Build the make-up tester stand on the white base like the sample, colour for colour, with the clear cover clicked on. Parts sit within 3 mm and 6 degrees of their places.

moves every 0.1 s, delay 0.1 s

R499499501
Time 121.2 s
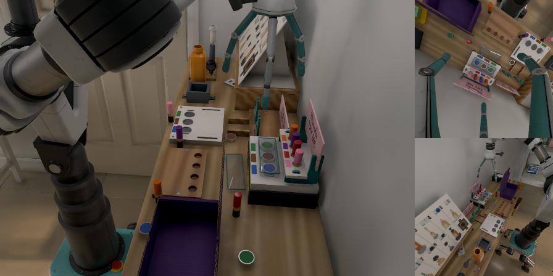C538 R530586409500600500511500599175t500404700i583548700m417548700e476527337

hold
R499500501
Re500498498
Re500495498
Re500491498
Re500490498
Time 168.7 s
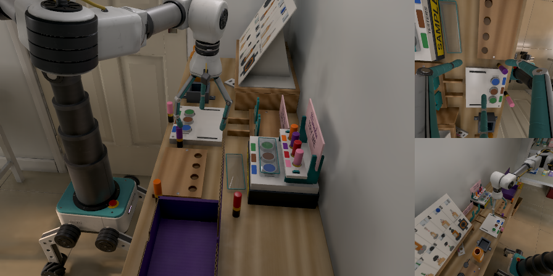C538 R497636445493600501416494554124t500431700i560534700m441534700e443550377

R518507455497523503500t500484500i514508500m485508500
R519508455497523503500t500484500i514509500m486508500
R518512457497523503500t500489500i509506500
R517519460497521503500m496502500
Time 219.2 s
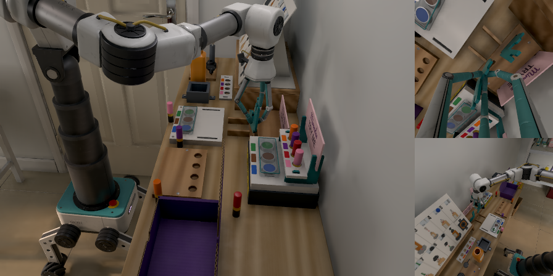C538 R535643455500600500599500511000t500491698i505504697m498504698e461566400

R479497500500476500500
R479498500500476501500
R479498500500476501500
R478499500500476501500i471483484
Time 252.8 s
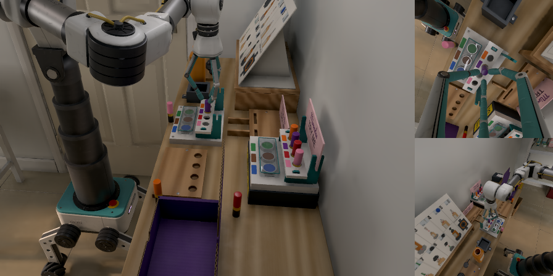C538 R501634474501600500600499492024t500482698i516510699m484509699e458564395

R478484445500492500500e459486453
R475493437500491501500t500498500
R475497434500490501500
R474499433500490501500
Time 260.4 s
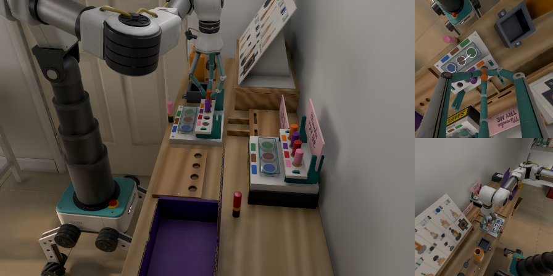C538 R502638485500600499594500533013t500488698i511507699m488507699e464563403

R499508501
hold
R499501501
hold
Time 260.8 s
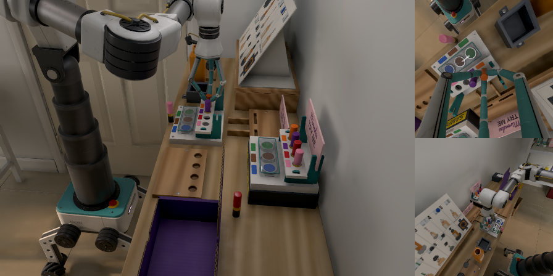C538 R502641485500600499594500533013t500488698i511507699m488507699e463565403

hold
Rt500507498i490495496m510494496
R499499501t500501500i500500501m500500501
Rt500499500i501500500m499500500
Rt500498500i501501500m499501500
Ri501501499m499501499
R499497501t500498500i502501500m498501500
R499489501t500498500i502501500m498501500
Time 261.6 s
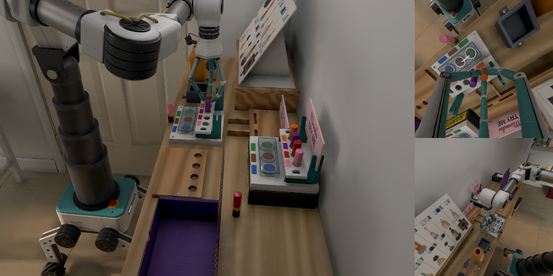C538 R502641485500600499594500533018t500485699i513508699m486508699e463565403

R500478499500501500500t500497500i502501500
R504468491500505500500t500497500i502501500m499501500e498481491
R508465479500509501500t500496500i503502500m498501500e494477484
R513473462500515503500t500497501e487482476
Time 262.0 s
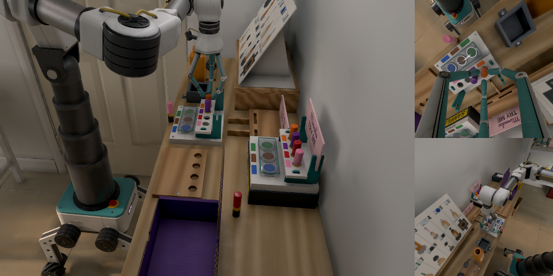C538 R502636484500600499595500532024t500482699i516509699m484510699e463562402

R518483449499519504500i502501501
R521492440499523504500m499500500
R522496437498524504500
R522498436498524504500
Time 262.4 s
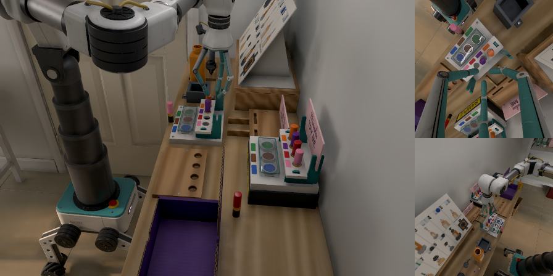C538 R508629469497600499599503513029t500479700i519511700m482510699e459557394

R522499436498523504500
R521499436498523504500e486494483
R520499436497523504500
R519498436496524504500
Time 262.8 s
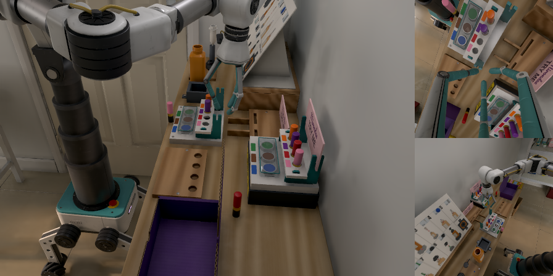C538 R515629448491600499599509486029t500479700i519511700m482510699e453556387

R517499436496524504500
R516499435496524504500
R513499434496523504500
R509499433495523504500e492497493
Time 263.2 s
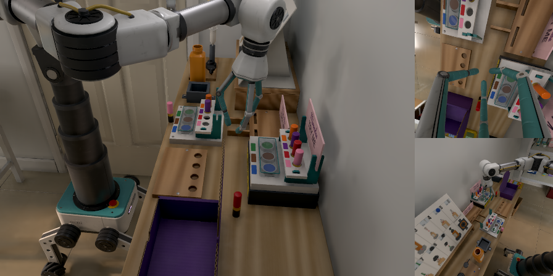C538 R521629426486599499591512460029t500479700i519511700m482510699e450555383

R505499434495523503500e494494493
R498498434494523503500
R493499434494523503500
R489504437494522503500
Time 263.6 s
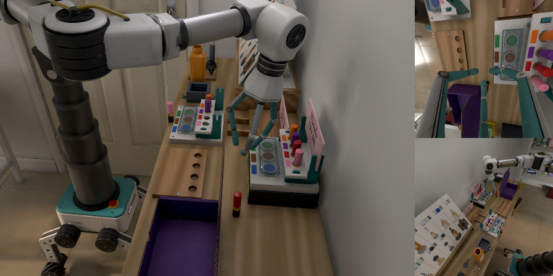C538 R523629404481598498576514437029t500479700i519511700m482510699e447553381

R488511443495520503500
R490517459496515503500
R494520476497509502500
R497515490498505501500
